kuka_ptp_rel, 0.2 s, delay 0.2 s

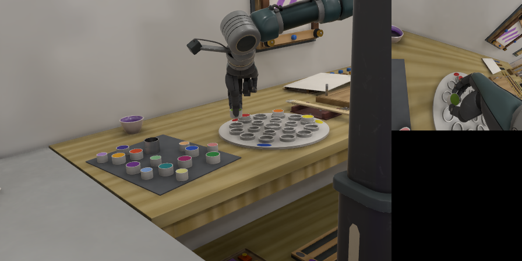R joints 42 32 -88 105 9 -90 110, 450 -67 80, 1 1 -100, 87 -49 0, 24, tips 15 27 124, 24 66 125, 6 65 125, -10 42 57, -22 42 51. Torso joints 871. Base. Camera -471 439 372, 87 -37 -31, -41 -91 -7

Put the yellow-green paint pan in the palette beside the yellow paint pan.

PTP_REL {A1 -1.15, A2 7.70, A3 -0.81, A4 3.81, A5 -1.29, A6 4.01, A7 0.76}
GRIP(8.7)
SET_torso({t1 -1.5})
